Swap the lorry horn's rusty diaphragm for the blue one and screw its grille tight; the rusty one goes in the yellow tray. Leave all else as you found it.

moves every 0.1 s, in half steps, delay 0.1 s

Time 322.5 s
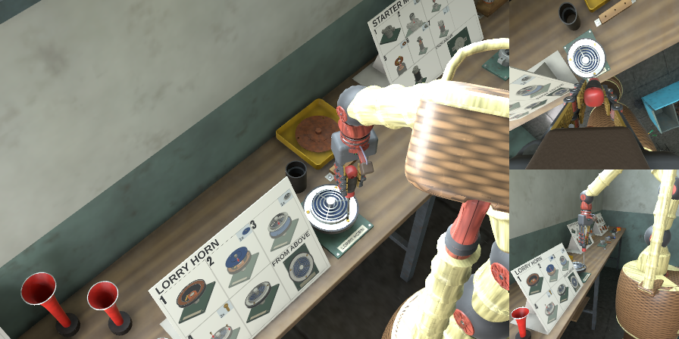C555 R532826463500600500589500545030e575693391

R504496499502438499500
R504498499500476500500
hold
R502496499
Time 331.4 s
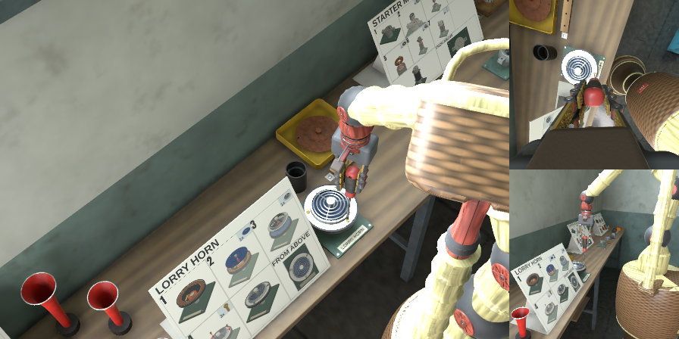C555 R532826463500600500595500469030e575693391

R501496498502394499500
R503496497500394500500
R504496499500394500500
R504498499502402499500
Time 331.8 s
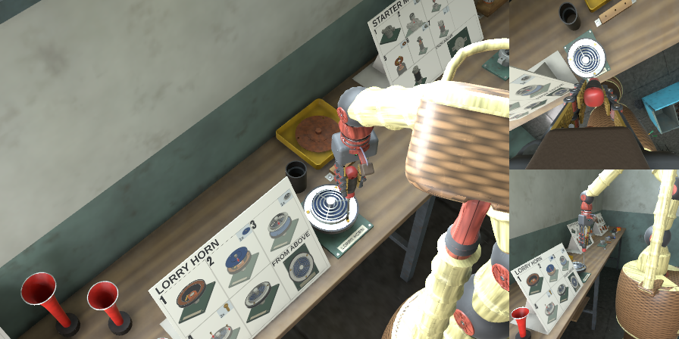C555 R532826463499600500589501546030e575693391

R502496499502438499500
R501496498
hold
R504498499500500500500
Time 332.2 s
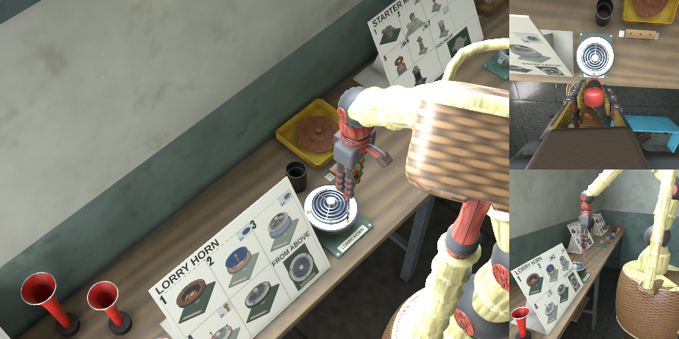C555 R532826463500600500566500575030e575693391

hold
hold
R503500497
R503506497
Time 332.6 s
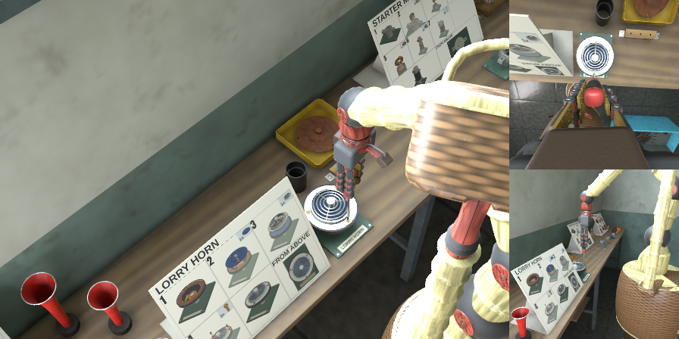C555 R532826463500600500566500575030e575693391

hold
Re492496515
hold
hold
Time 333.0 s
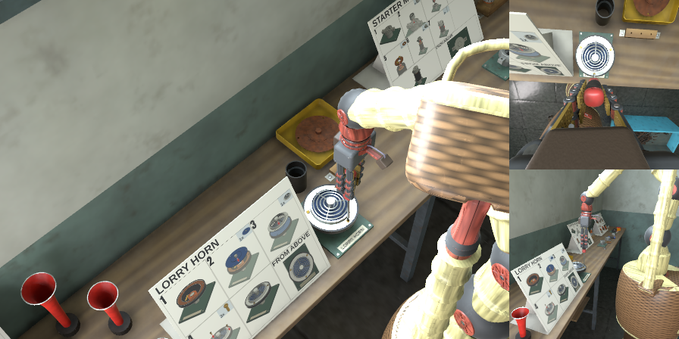C555 R532827462500600500566500575030e575693392

R502498499500544500500
R502498499500588500500
R504498499500606500500
R504498499501608502500
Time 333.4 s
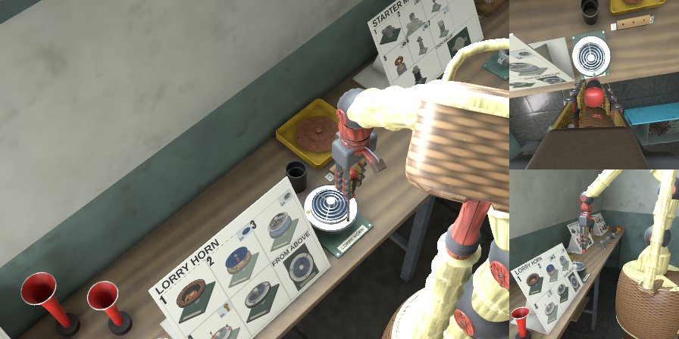C555 R532827463500600500591500542030e575693392

R504498499501608502500
R504498499499606502500
R502498499499606502500
R502498499500608500500
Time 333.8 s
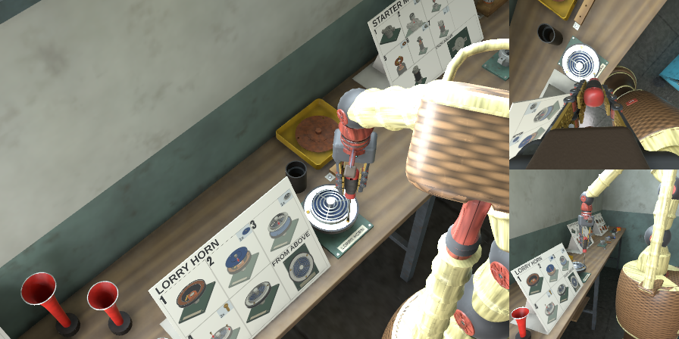C555 R533827463500600500593500464030e575693392

R502498499500608500500
R504498499501608502500
R504498499501608502500
R504500499501608502500
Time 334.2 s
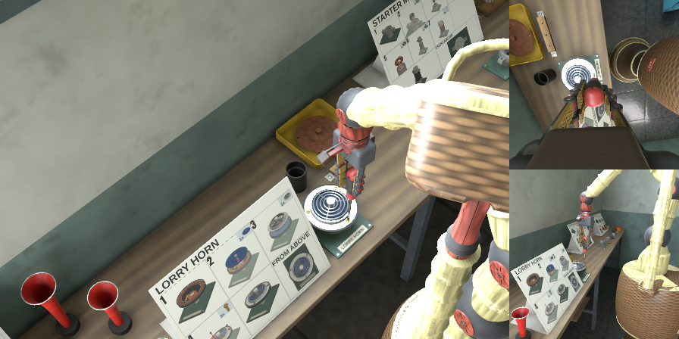C555 R533827463501600500548500412030e575693392

R502500499501608502500
R502500499501606502500
R501500498501606502500
R501498498502600501500
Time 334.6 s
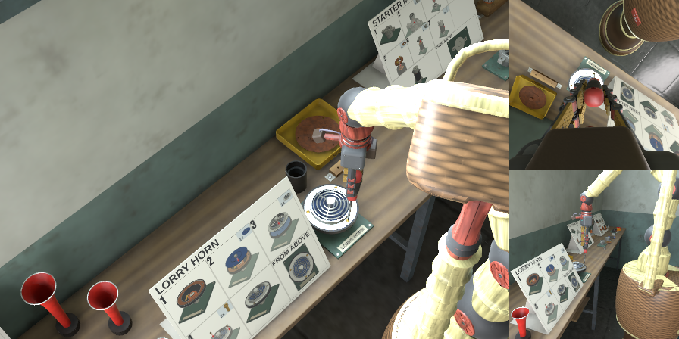C555 R533827463500600499461499408030e575693393

R502494499502558501500
R502488499501506502500
R502486501501452502500
R502490499502414501500
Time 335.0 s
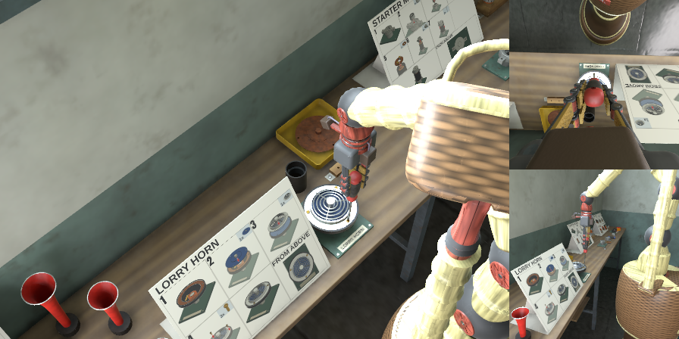C555 R533826463500600500437500423030e575693392

R503496497502396499500
R503496497500394500500
R502496499500396500500
R502496499500396500500
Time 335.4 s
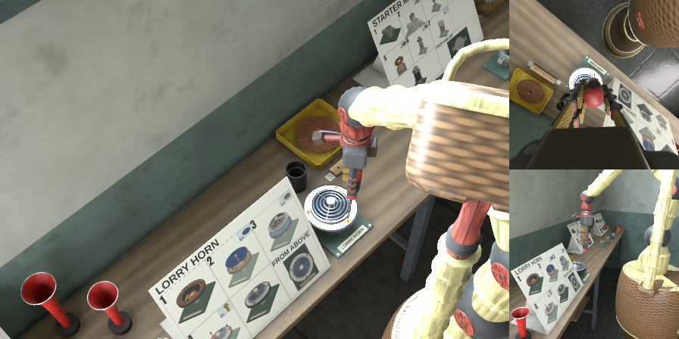C555 R533826463500600500507500400030e575692391

R502498499500394500500
R502498499500394500500
R501496498502394499500
R503496497502394499500
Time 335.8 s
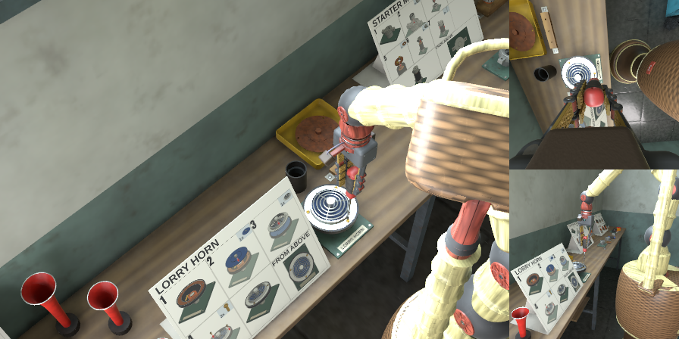C555 R532826463500600500576500435030e575693391

R503496497500394500500
R502496499499394498500
R502496499499394498500
R501498498500396500500
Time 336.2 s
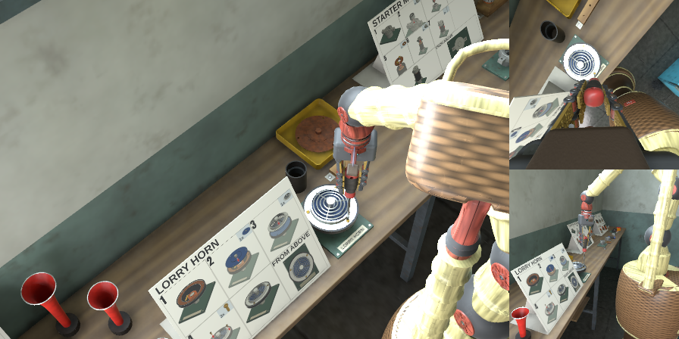C555 R532826463500600500600500498030e575693392

R503498497500396500500
R505496497502402499500
R503496497500438500500
R502496499500476500500
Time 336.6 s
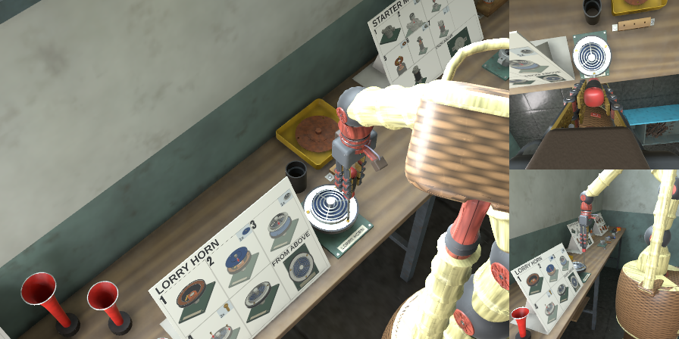C555 R532826462500600500569500572030e575693391

hold
hold
R501502498
R501506498
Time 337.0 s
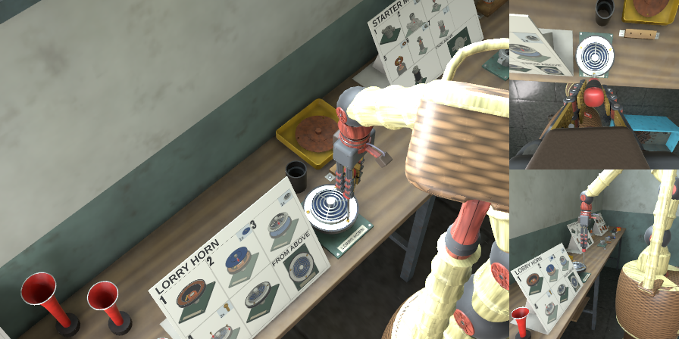C555 R532826463500600500566500575030e575693392

R502504499
hold
hold
R502498499
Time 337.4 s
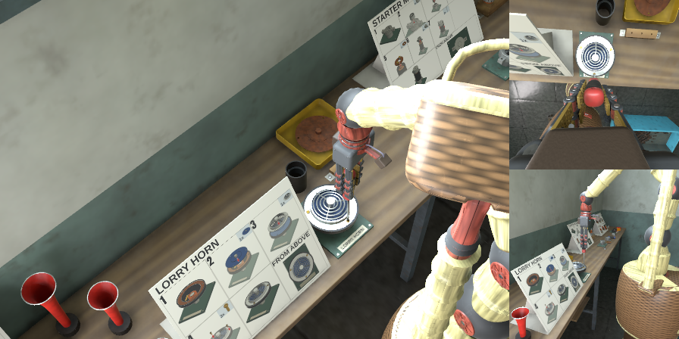C555 R532827463500600500566500575030e574693392

R502498499501508502500
R502498499501544502500
R504498499501584502500
R504498499501604502500
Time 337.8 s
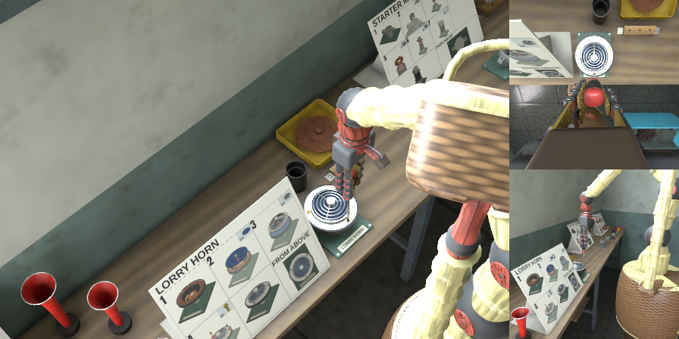C555 R532827463500600500581500559030e574693393

R504498499501608502500
R502498499501608502500
R502498499501606502500
R502498499501606502500
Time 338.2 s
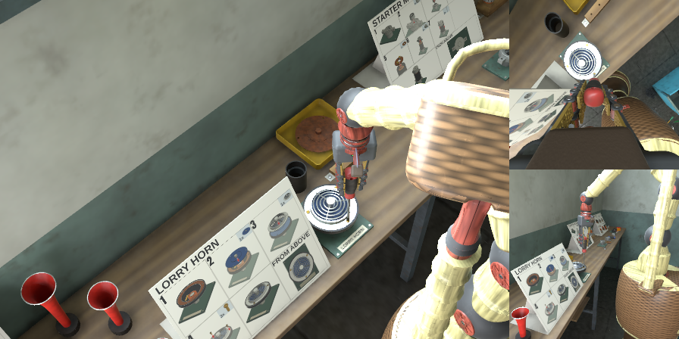C555 R532827463500600500600500493030e575693393

R504500499501608502500
R504500499501608502500
R503500497501608502500
R503500497501608502500
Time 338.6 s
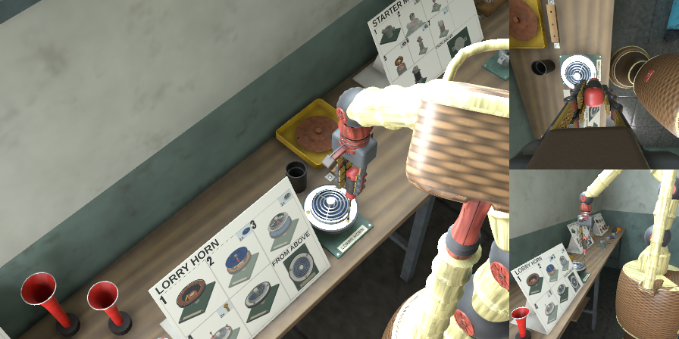C555 R533827463500600500556499417030e574693393

R503500497501608502500
R504500499501608502500
R504500499501606502500
R503500497501606502500
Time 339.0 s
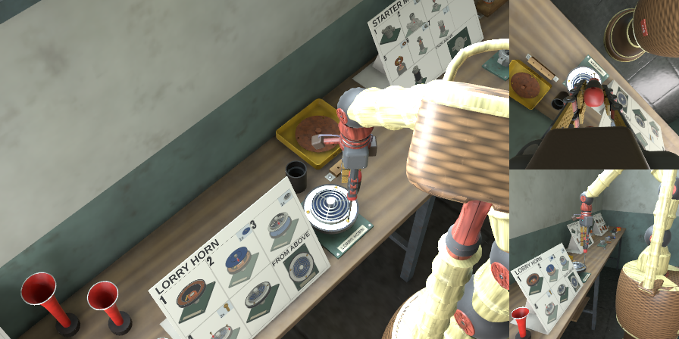C555 R533827463500600500479500402030e575693393

R501498498502600501500
R501494498502558501500
R502488499501506502500
R502486501501452502500
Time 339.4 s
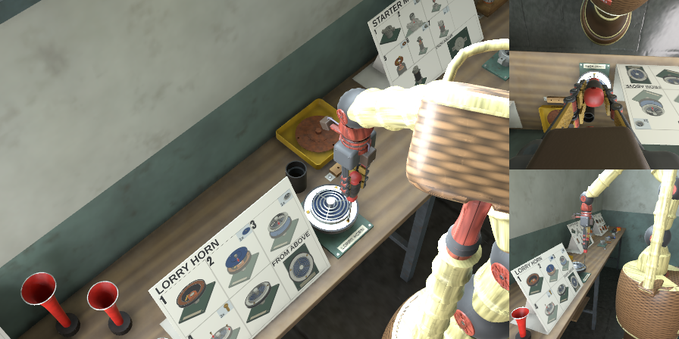C555 R533827463501600500432500427030e575693392

R502490501501414502500
R503496497500398500500
R503498497500394500500
R502498499500394500500
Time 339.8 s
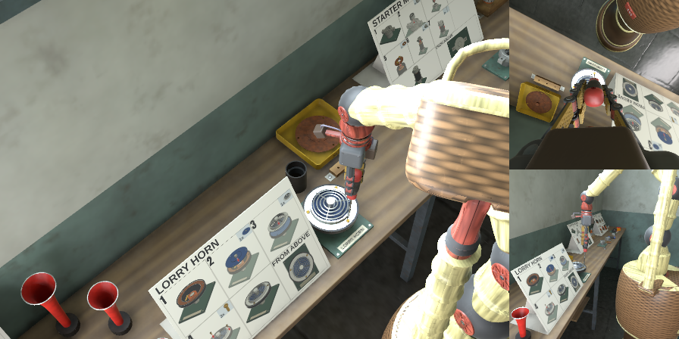C555 R533826463500600500478500403030e575693391

R502496499500394500500
R502496499502394499500
R501496498502396499500
R503496497500396500500
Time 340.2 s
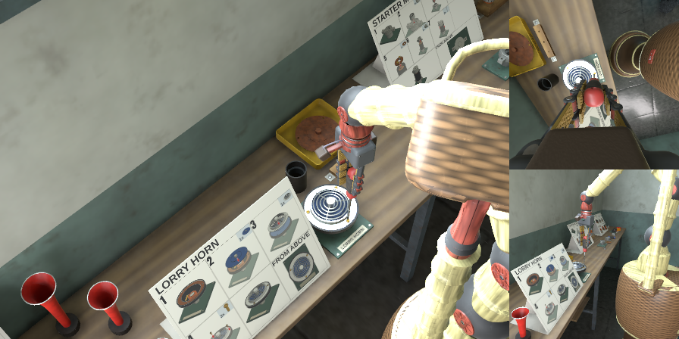C555 R532826463500600500562500421030e575693391

R503496497500394500500
R502498499500394500500
R501498498499394498500
R501496498499394498500
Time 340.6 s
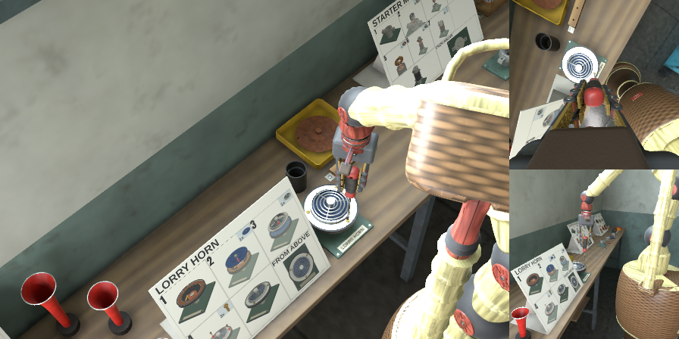C555 R532826463500600500598501478030e575693391

R501496498502394499500
R504496499501394502500
R506496498500402500500
R504496499500438500500
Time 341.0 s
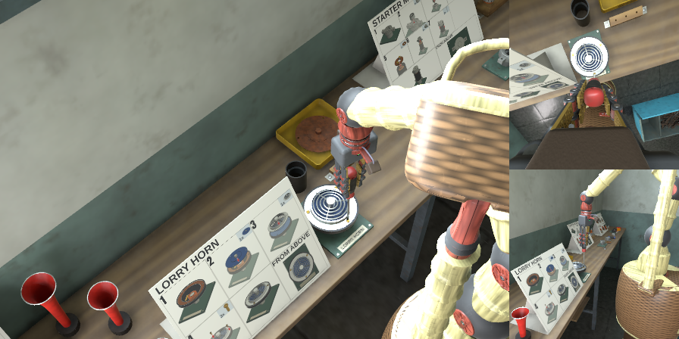C555 R532826463500600500584500554030e575693391

hold
hold
hold
R502502499
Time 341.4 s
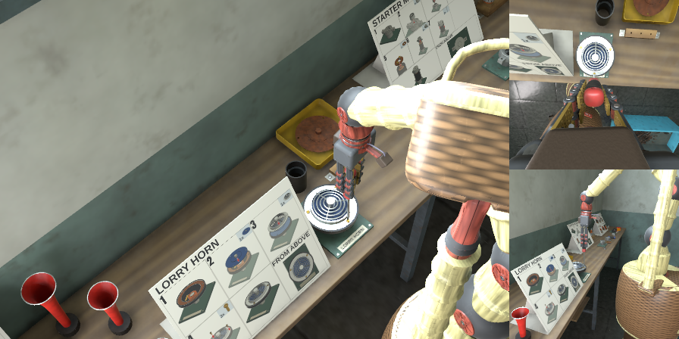C555 R532826463500600500566500575030e575693391

R502506501
R502504501
hold
hold
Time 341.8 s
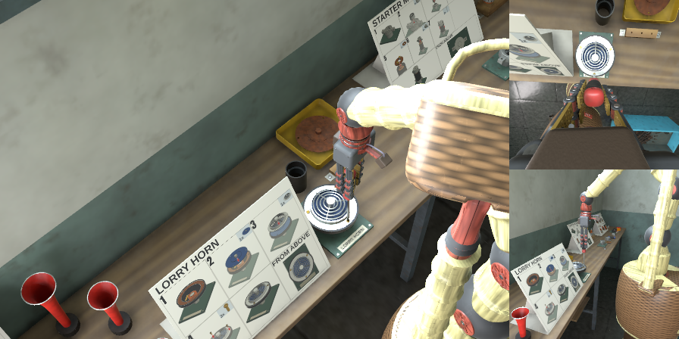C555 R532827463500600499566500575030e575693392

R501498498502544501500
R502498499502588501500
R502498499501606502500
R504498501501606502500
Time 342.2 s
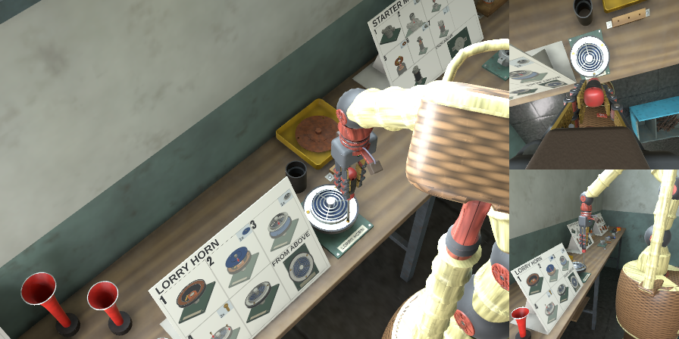C555 R532827463500600500595500532030e575693392

R504498499501606502500
R504498499501608502500
R502498499501608502500
R502500499501608502500
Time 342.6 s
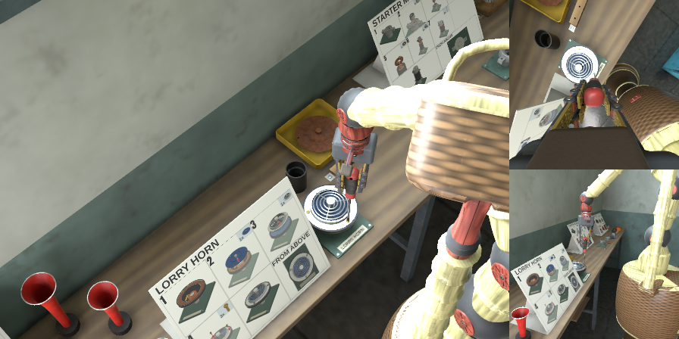C555 R533827463500600500589500455030e575693392

R502500499501608502500
R502500499501608502500
R504500499501606502500
R503500497502606501500
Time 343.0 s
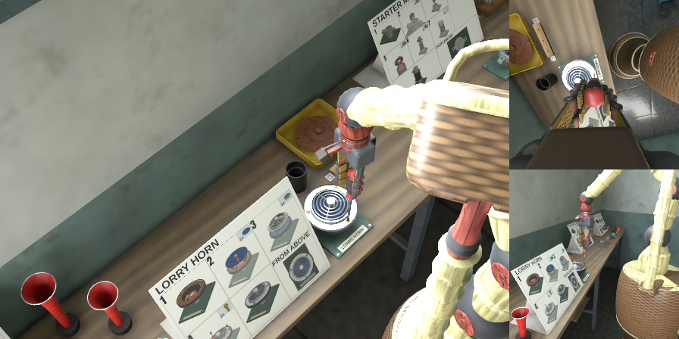C555 R533827463501600499529499404030e574693393

R503500497502608501500
R504500499501608502500
R504500499501608502500
R502498499501600502500
